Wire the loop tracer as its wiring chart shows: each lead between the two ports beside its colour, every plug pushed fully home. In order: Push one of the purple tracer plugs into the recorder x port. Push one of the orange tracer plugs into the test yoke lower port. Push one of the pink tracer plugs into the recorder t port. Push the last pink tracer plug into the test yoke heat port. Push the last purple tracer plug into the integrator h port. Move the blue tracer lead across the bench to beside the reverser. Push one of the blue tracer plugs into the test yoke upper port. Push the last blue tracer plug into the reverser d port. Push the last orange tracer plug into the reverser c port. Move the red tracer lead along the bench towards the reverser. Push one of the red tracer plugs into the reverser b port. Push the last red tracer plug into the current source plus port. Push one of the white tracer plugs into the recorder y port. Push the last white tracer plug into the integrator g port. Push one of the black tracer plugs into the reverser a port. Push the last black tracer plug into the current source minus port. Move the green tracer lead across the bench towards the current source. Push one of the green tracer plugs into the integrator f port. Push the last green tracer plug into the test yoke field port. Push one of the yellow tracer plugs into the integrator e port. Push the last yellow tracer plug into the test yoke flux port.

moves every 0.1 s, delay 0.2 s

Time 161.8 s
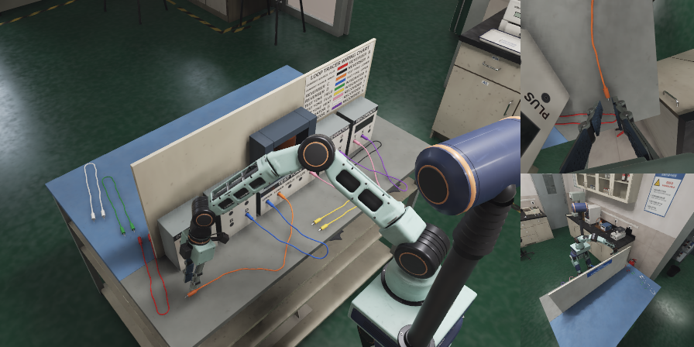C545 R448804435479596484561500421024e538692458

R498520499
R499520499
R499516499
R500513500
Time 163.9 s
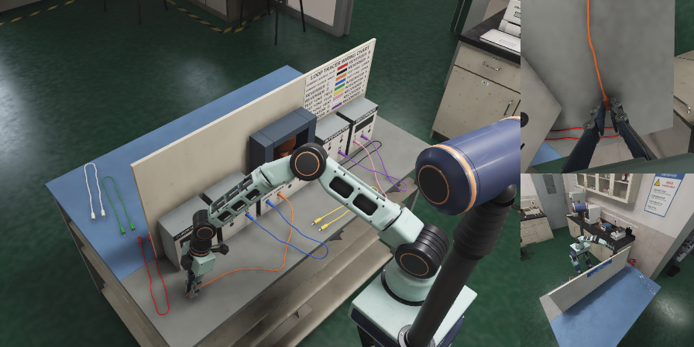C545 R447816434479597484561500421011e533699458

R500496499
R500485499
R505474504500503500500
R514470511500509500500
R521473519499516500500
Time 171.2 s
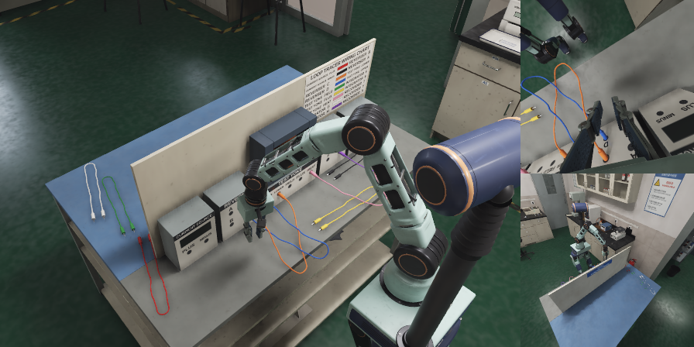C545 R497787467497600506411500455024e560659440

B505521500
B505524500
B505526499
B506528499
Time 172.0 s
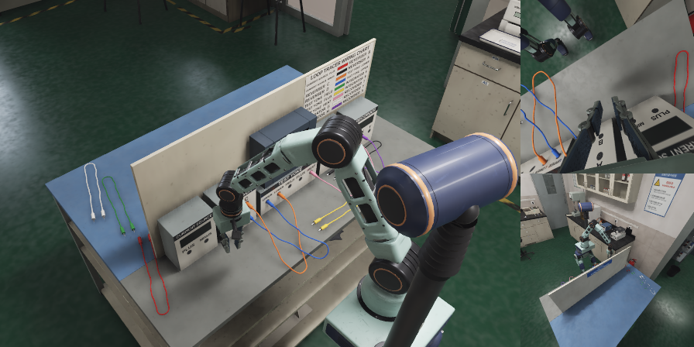C545 R478787456497600506411500455024e543659430

B508538500
B508539499
B509539499
B509539500
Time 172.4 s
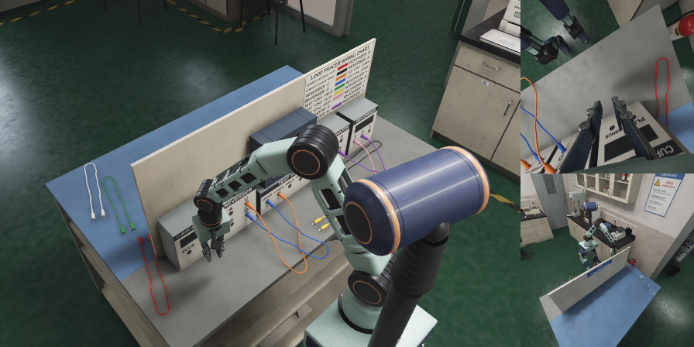C545 R466787449497600506411500455024e529659422

B508538500
B508538499
B508537499
B508536500
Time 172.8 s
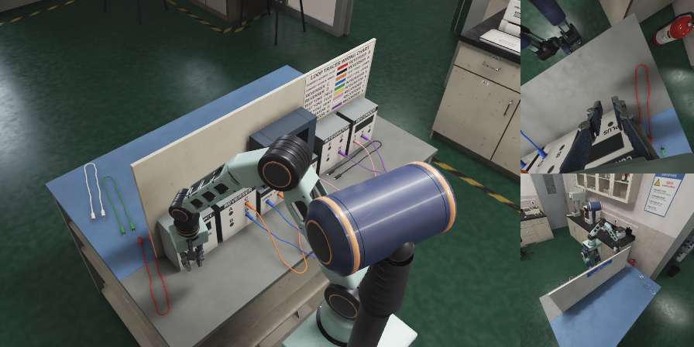C545 R449787439497600506411500455024e514659413

B508535500
B507532500
B507530500
B506528500
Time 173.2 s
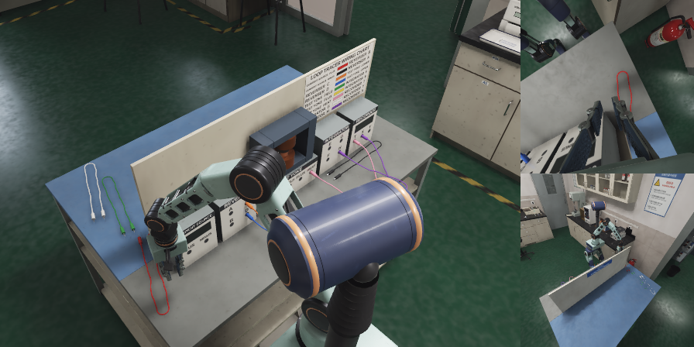C545 R436787431497600506411500455024e500659405

B505525499
B505522499
B504518500
B503515500
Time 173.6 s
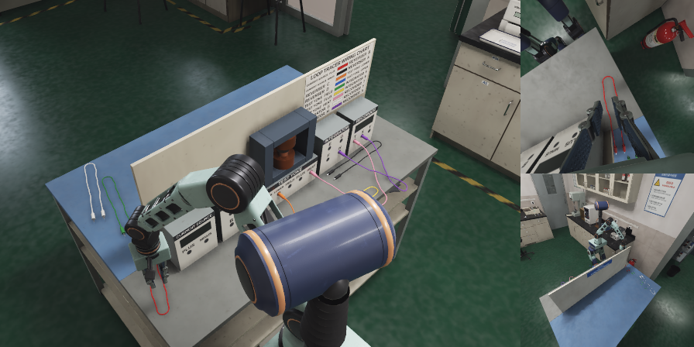C545 R425787425497600506411500455024e490659398

B503512500
B502509500
B501505500
hold
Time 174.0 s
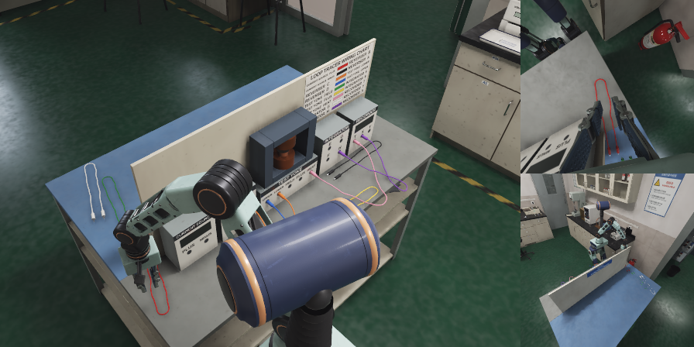C545 R420787422497600506411500455024e483659395

hold
hold
R500503500e500503500
R500510500e500510500
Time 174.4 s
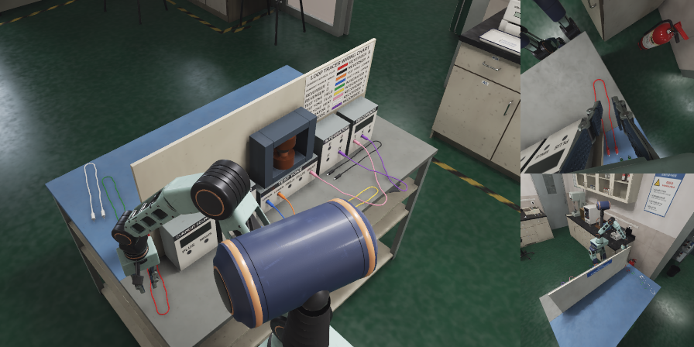C545 R419787422497600506411500455024e482659394

R500519500e499518500
R500525500e498522501
R500526500e498523501
R500523500e499522500
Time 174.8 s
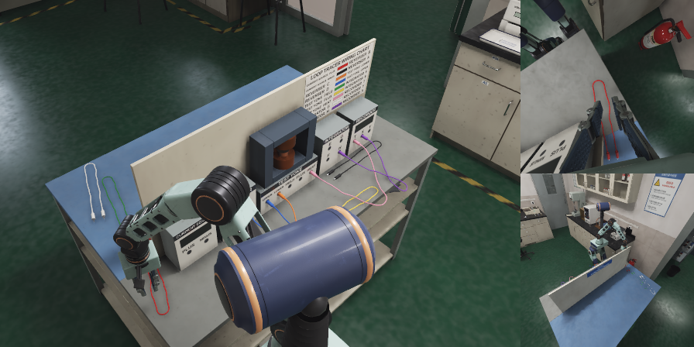C545 R419793422497600506411500455024e482663394

R500519500e501520500
R500515500e503518499
R500508500e503512498
Re502504499
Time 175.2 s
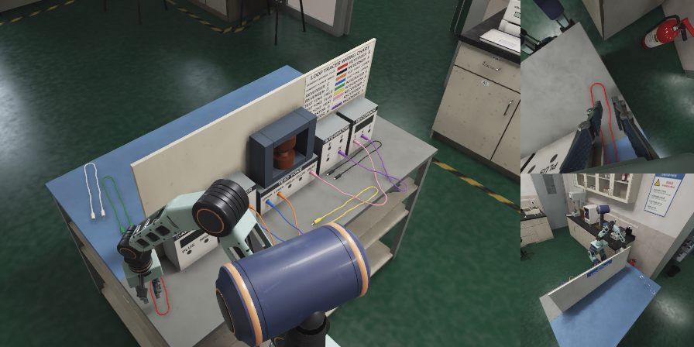C545 R419803422497600506411500455024e482672395

hold
R500500500
hold
R500501500500500500492
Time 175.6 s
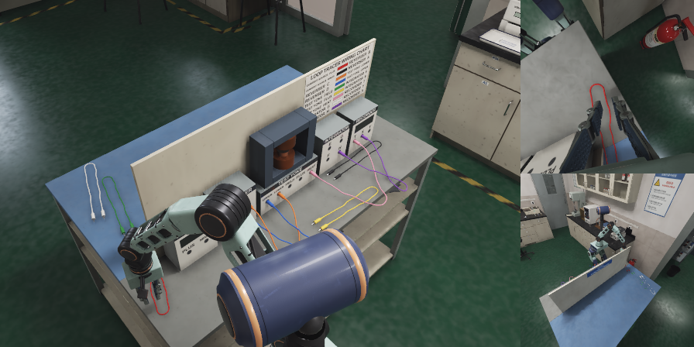C545 R419804422497600506411500455024e482675394

R502507501
R503514502500501500500
R503519501
R502521500
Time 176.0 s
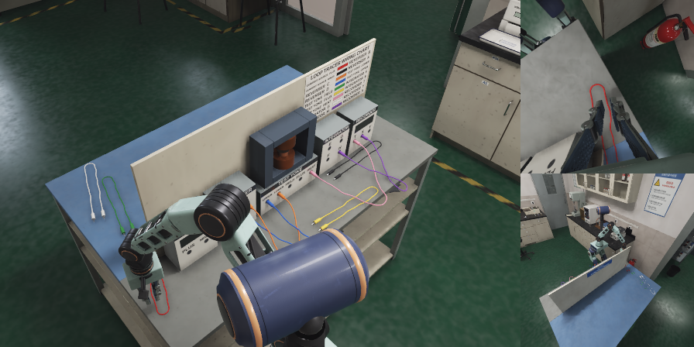C545 R420806422497600506410500455016e482676394

R501518500
R501513501
R500506501
hold
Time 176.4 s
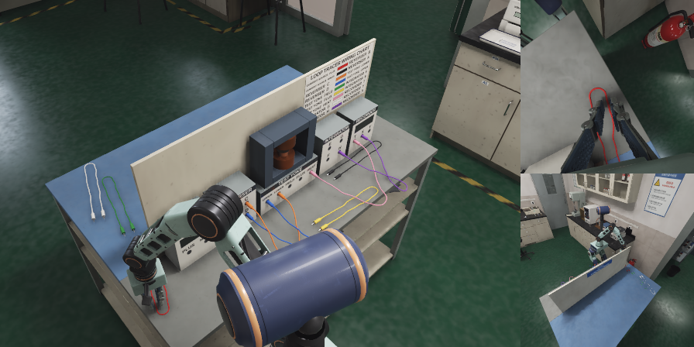C545 R420814422497600506410500456016e478679397

hold
R500501500
R500502500
R500504500
R500504500
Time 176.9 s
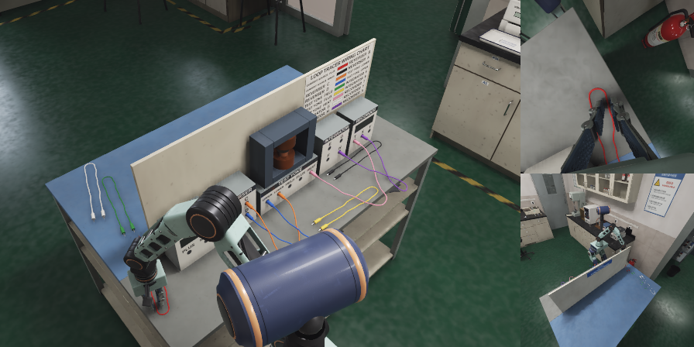C545 R421815422497600506410500456016e477680397

R500505500
R500504500
R500500500
hold
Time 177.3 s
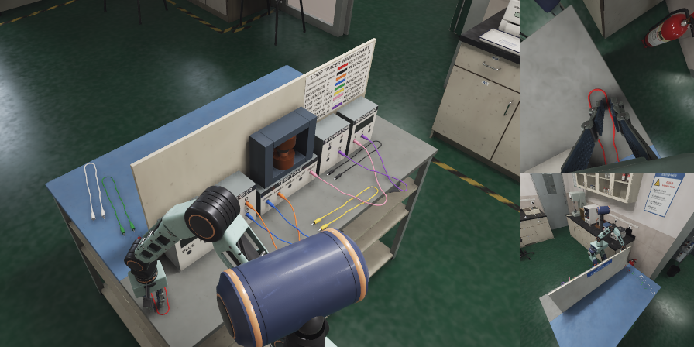C545 R421816422497600506410500456016e476680397

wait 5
R500501500
hold
hold
R500501499500500500484
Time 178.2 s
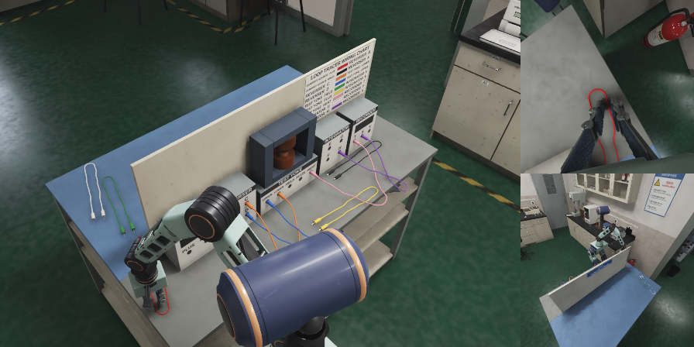C545 R421816422497600506410500456016e476680397

hold
hold
hold
hold
hold
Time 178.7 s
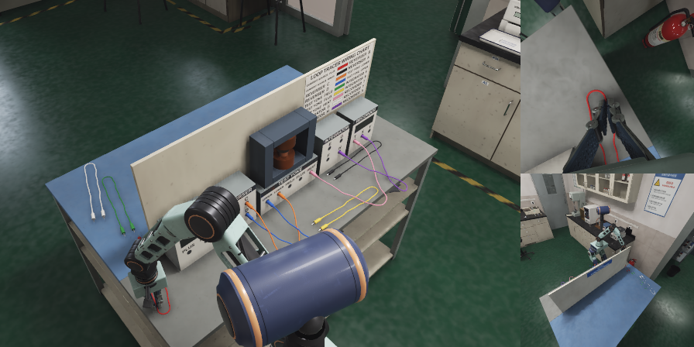C545 R421817422497600506410500456003e476680397

hold
hold
R501490499
R504478497499499499500
R509467493497497498500
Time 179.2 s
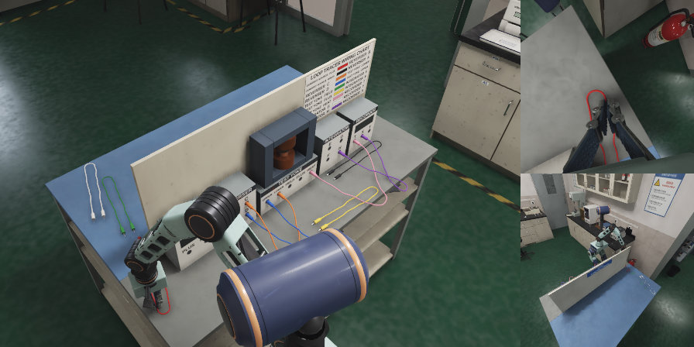C545 R421817422497600506410500456003e476680397

R512461490495496497500
R515456486493495497500
R517454485493495496500
R519454485493494495500
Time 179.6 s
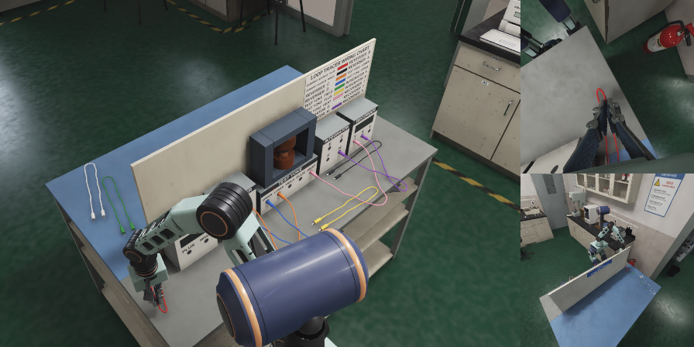C545 R424804419499600502412500453003e485674394

R519455486493493495500
R520455487493492495500
R522455488493490494500
R526459492494487494500
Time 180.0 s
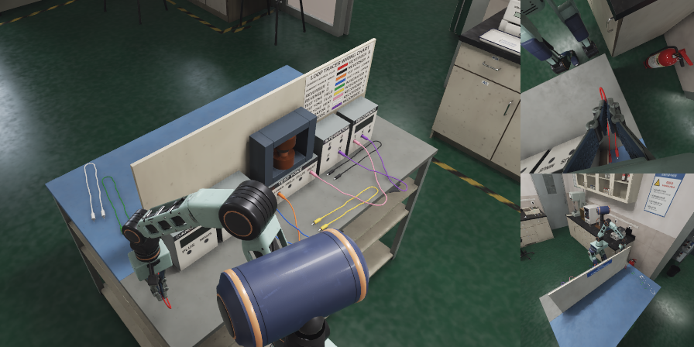C545 R432784413504600493416500445003e497667388

R529465498495485495500
R533479507496482496500
R536493515498480498500
R536509521501480500500
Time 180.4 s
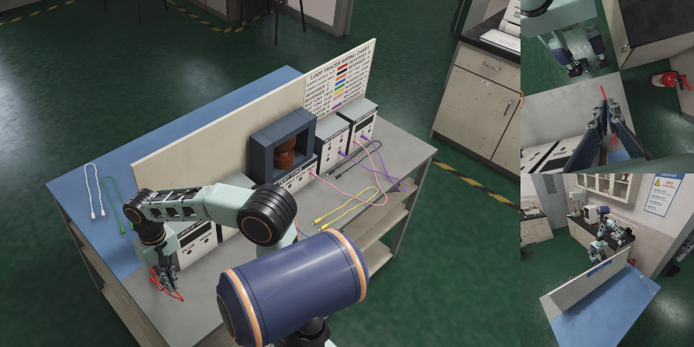C545 R443766409513598486428500431003e506663382

R534518525502481501500
R531524526502482502500
R530527527503483504500
R529529526503484505500
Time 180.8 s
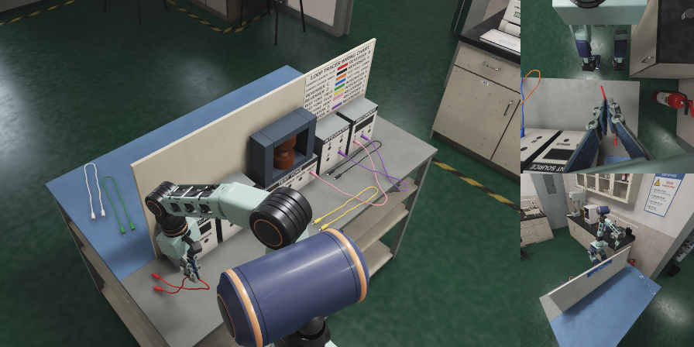C545 R458768418517598490451500413003e511662379

R529530526503485506500
R528531527502485506500
R527530527502486506500
R527533528502486507500
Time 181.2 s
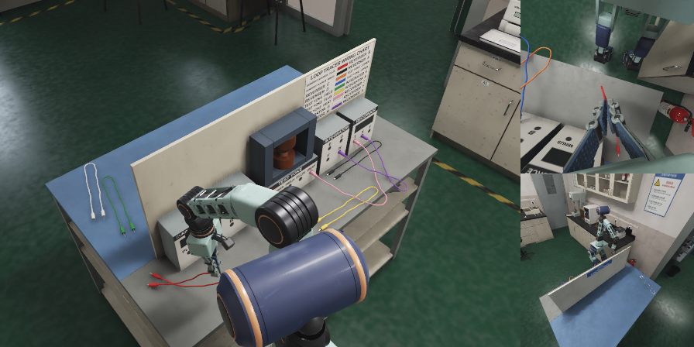C545 R471781429511599496474499403002e514661380

R526532527502487507500
R527532527502488507500
R526532527501488507500
R525531526501489507500
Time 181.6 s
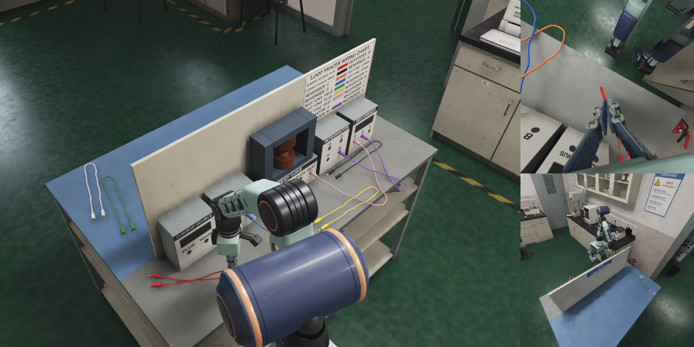C545 R483794441501600499495499400002e514663388

R523529524501490506500
R520524519500491505500
R516520516500493504500
R512515512500495503500
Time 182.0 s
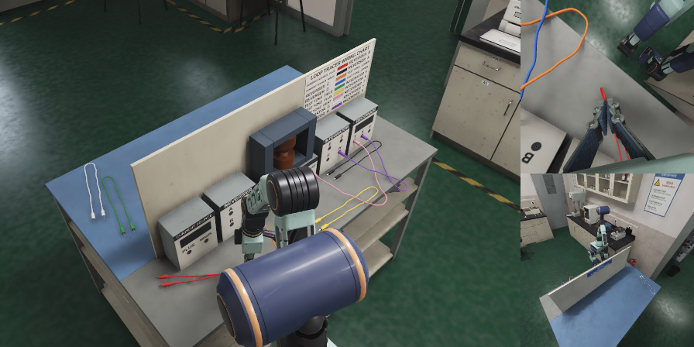C545 R493808452491600499511500401002e518668403

R508512508500496502500
R504506504
hold
hold
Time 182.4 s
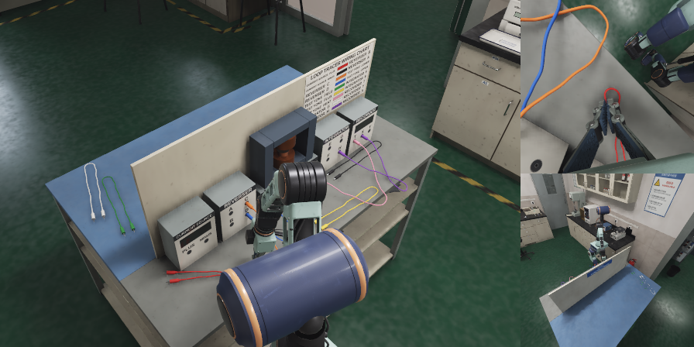C545 R499815457486599497520500402002e524673413

R500499500
hold
R500500500500500500534
hold
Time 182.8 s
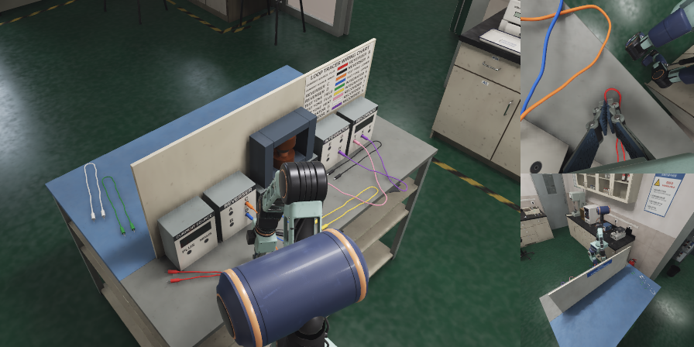C545 R499816457486599498520500402002e524673413

hold
hold
hold
hold
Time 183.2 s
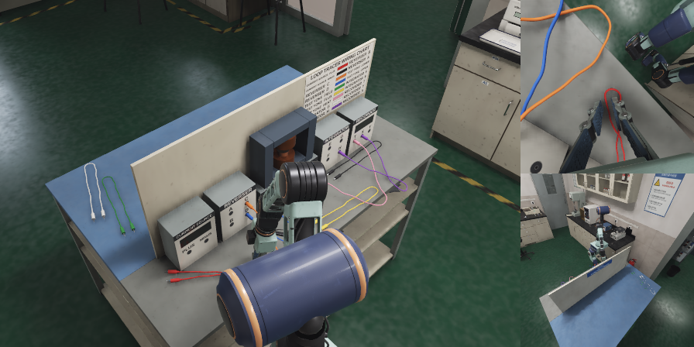C545 R499816458486599498520500402028e524673413

R500497500500500500484
R500486500
R500473500
R500461500
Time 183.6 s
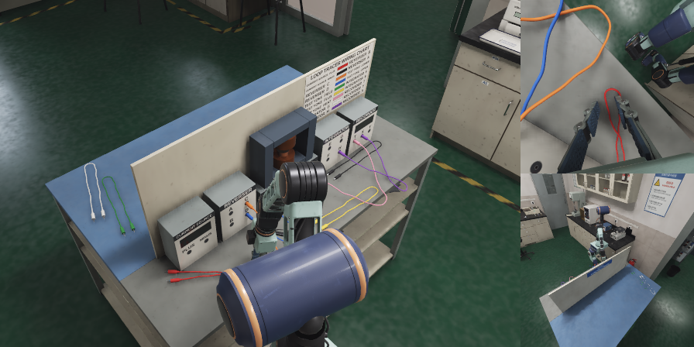C545 R499815458486599498520500402034e524673412

R498453499
R488455497500500500500
R475461494501501501500
R459482489502501502500
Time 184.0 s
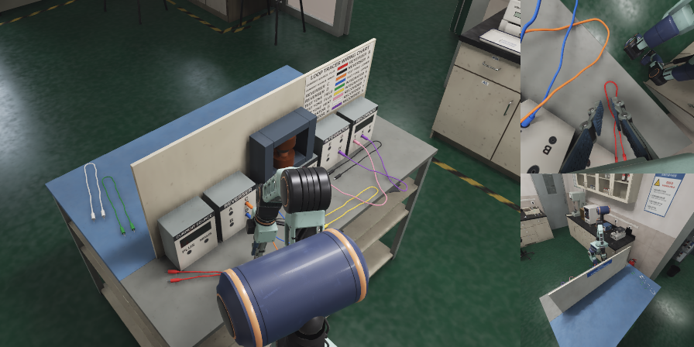C545 R499800457486599498520501402021e524667400

R448501486503501502500
R443509486503501502500
R442508485503501502500
R442507485503501502500
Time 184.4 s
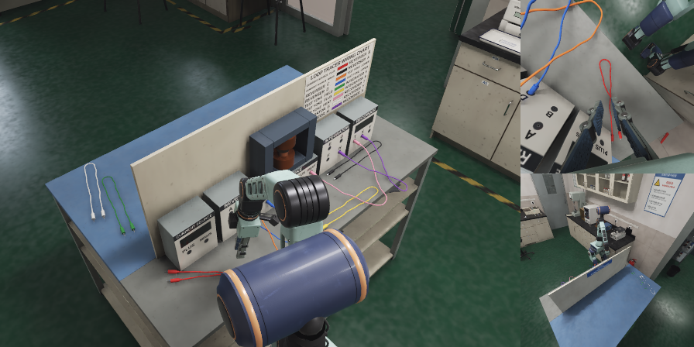C545 R483791453484599502519505402021e520664391

R441508485503501503500
R445509486503502503500
R448510487503502503500
R454510492503501502500
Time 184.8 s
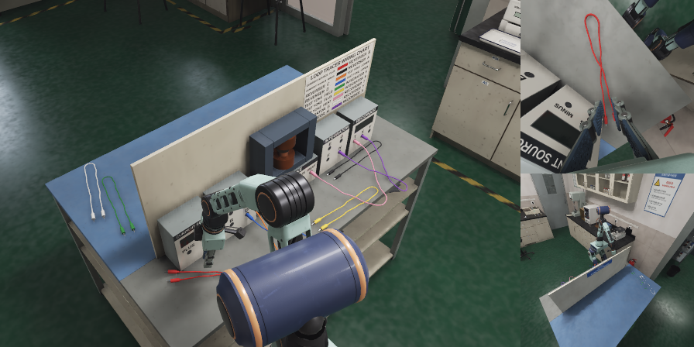C545 R458794447482598506517510402021e512665394

R461511497502500502500
R475514501
R487515502
R495510501
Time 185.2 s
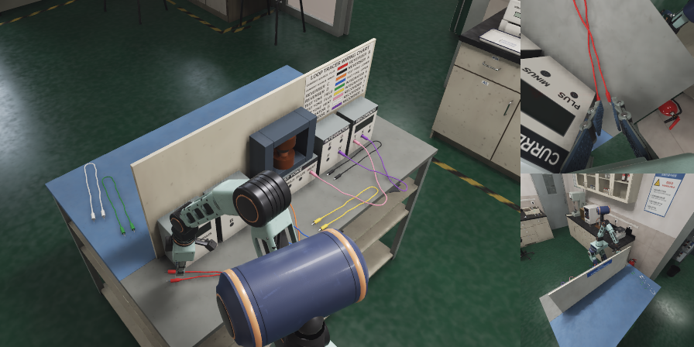C545 R437799443480597511515514402021e501669398

R498503500
hold
hold
R500506501
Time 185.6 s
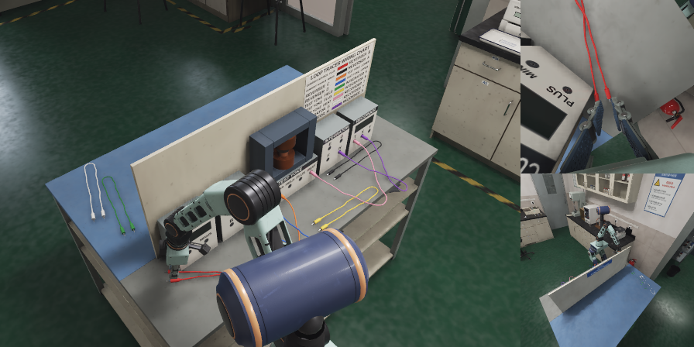C545 R434803444479597511515514402021e497671401

R499513502
R498517502
R498518502
R499517501
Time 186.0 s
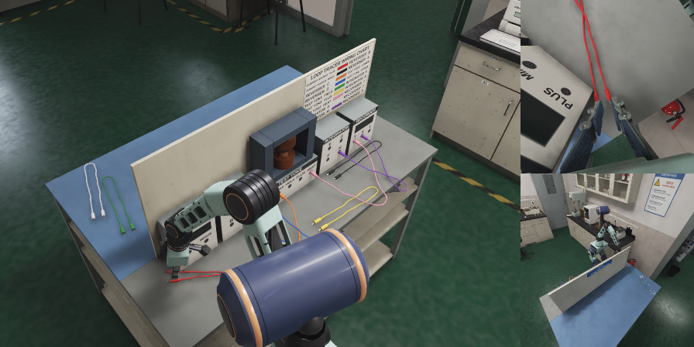C545 R433806444479597511515514402021e496673402

R500516500
R500512500
R500508500
R500505500
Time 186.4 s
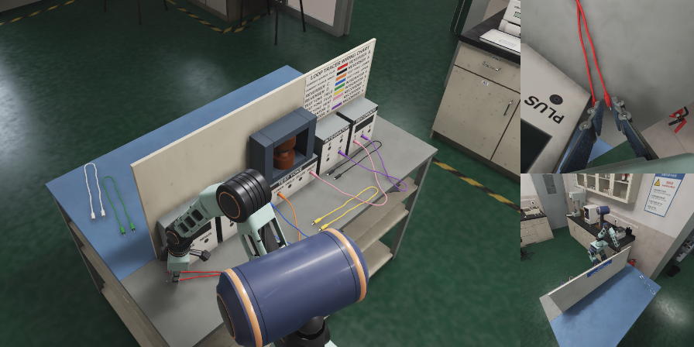C545 R433813445479597511515514402021e492676406

R500503500
hold
hold
R500501500500500500480
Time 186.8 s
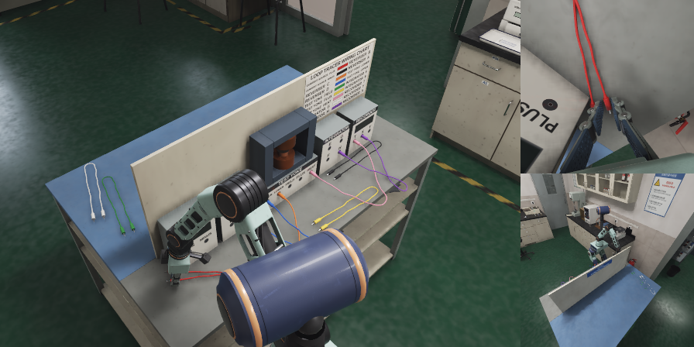C545 R433816445479597511515514402021e491677407

hold
hold
hold
hold
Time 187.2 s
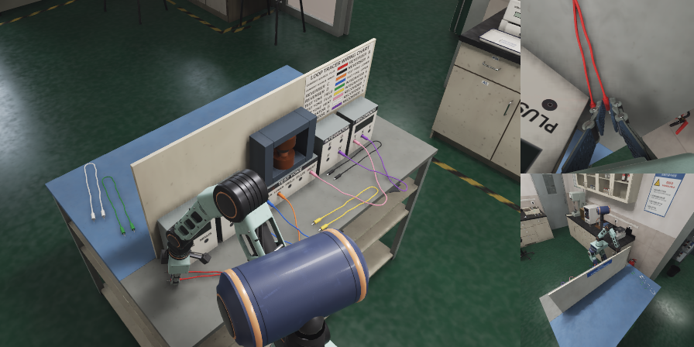C545 R433816445479597511515514402012e491677407

hold
R501498500
R501493500500501500500
R500482500
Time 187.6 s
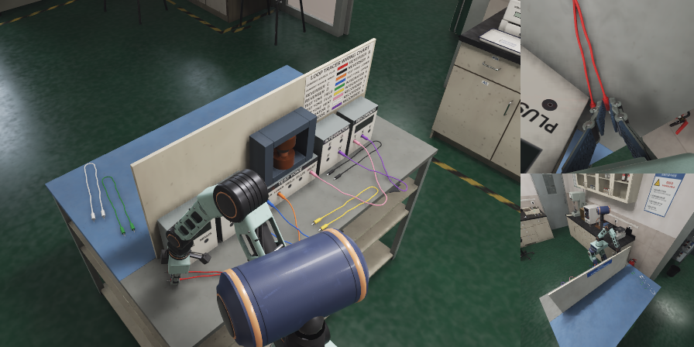C545 R433816445479597511515514402011e491677407

R499470500499500500500
R499457500498499499500
R500448499497498498500
R499441498496497498500
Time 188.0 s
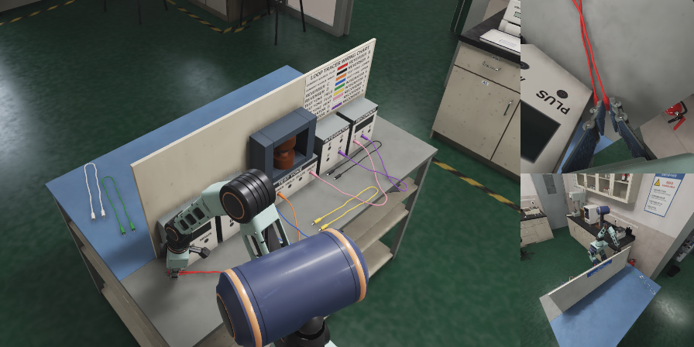C545 R433808445479597511514514402011e495674404

R498438497495496497500
R496438496495496497500
R495438495495496498500
R495437494496498499500
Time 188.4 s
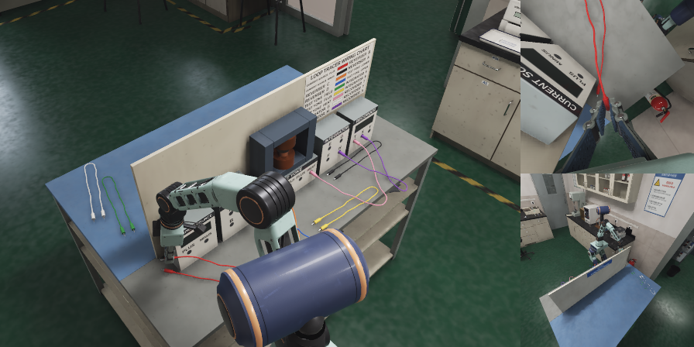C545 R433780444482598504519508402011e504667395

R495437493496500499500
R494439492496501500500
R492437492497502502500
R493437492498504503500
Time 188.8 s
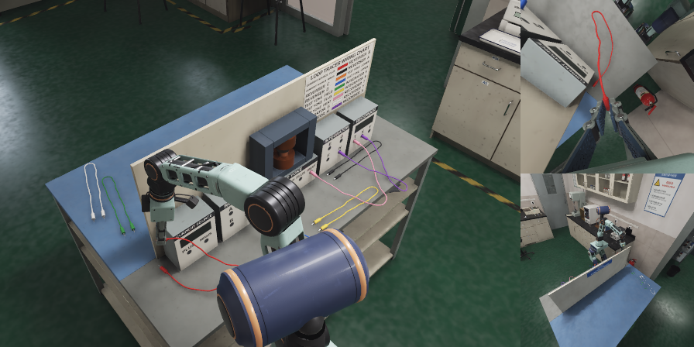C545 R431753441483599499521502402011e508664388

R493437492499505504500
R494438494499505505500
R495438495498506506500
R496438497498506507500
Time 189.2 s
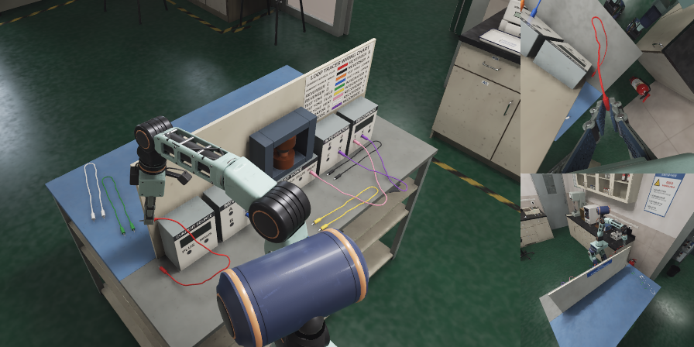C545 R428726437478598498515501401011e511663383

R497437498499507509500
R499438499499507510500
R501437500499507511500
R501439502500508512500
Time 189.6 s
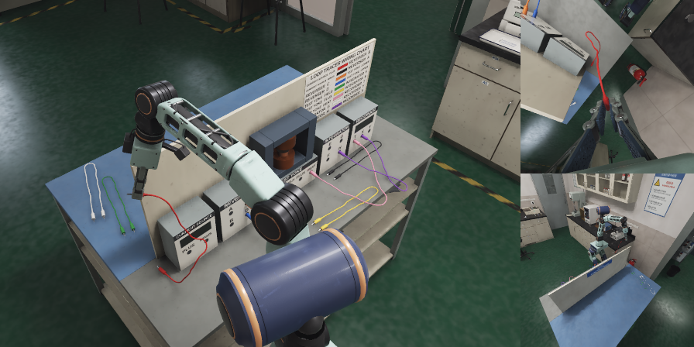C545 R426699436467594499505501400011e512662382

R501441503500508513500
R501443502500507514500
R501450503501507513500
R501460503501506511500
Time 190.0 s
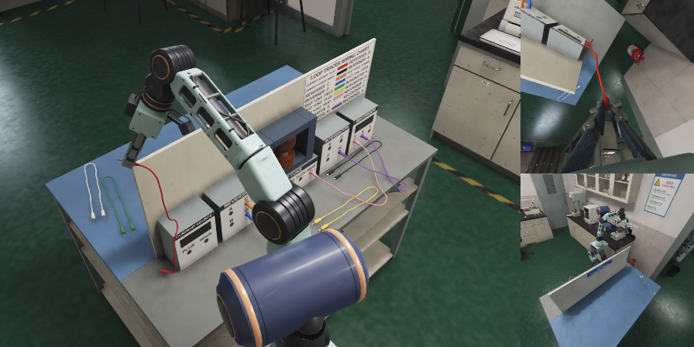C545 R427672436451587504494501400011e512662382

R501474501501504508500
R500485502500502505500
hold
R499499501500501501500
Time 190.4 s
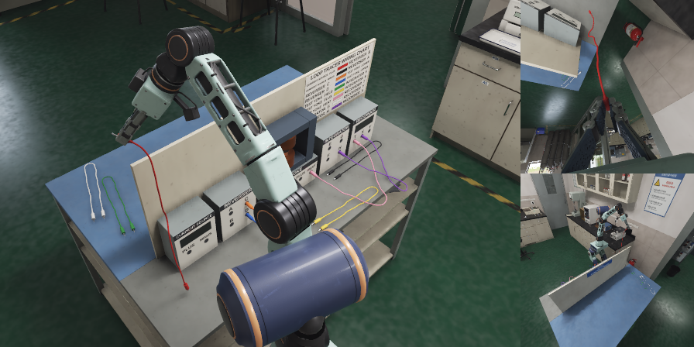C545 R428657436440579509486501401011e513662382

hold
hold
hold
hold
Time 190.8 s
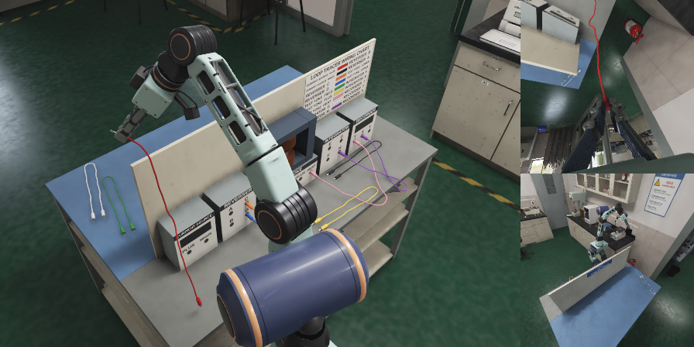C545 R428656437438578509485500401011e513662382

hold
hold
hold
hold
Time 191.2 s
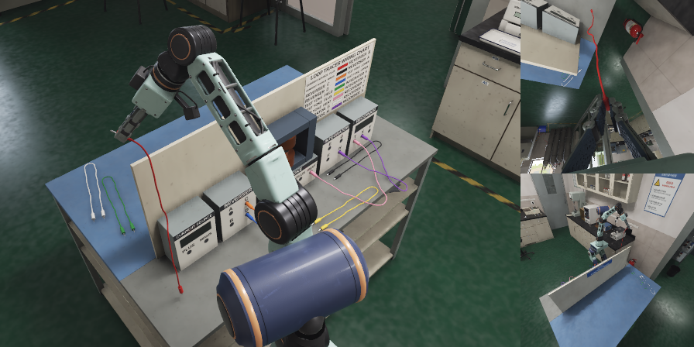C545 R428657437439578509485500401011e513662382

hold
hold
hold
hold
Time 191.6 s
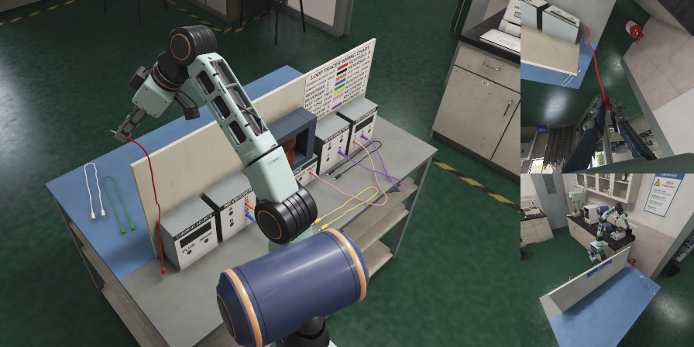C545 R428657437439578509485500401011e513662382

hold
hold
hold
hold
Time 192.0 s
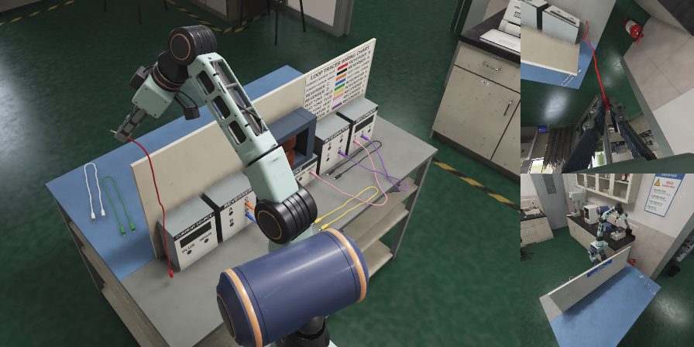C545 R428657437439578509485500401011e513662382

hold
hold
hold
hold
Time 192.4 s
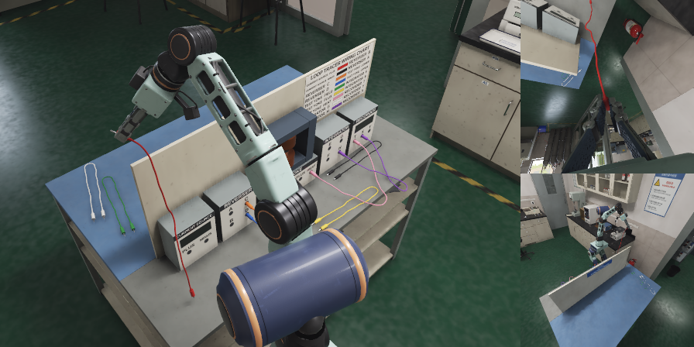C545 R428657437439578509485500401011e513662382

hold
hold
hold
hold
